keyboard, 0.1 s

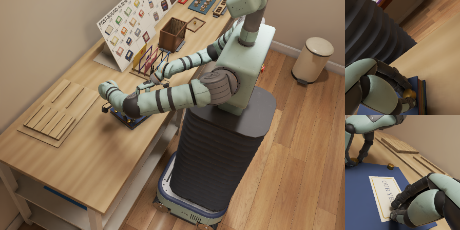R -12 1284 1155, -11 91 -39, -99 -15 -6, 2, tips 13 32 105, 20 46 106, 5 47 105. L -62 1284 1021, 0 100 1, -99 0 12, 10, tips 13 -28 104, 20 -51 105, 6 -49 105. Base. Camera 1322, 9 76 64, 99 -11 0

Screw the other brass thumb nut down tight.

R> z4 L> d1 e10 x10
